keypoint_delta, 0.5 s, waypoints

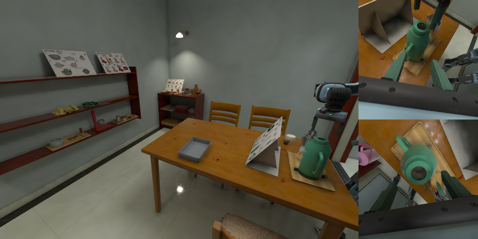R 807 363 754, 0 100 -1, -57 1 82, 90. L 790 328 563, 6 61 79, 100 1 -8, 52. Base. Camera 1413, 0 36 93, 100 1 0

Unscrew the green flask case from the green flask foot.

R498548500501501502501500502 L498612510493482513512482513 B500500500
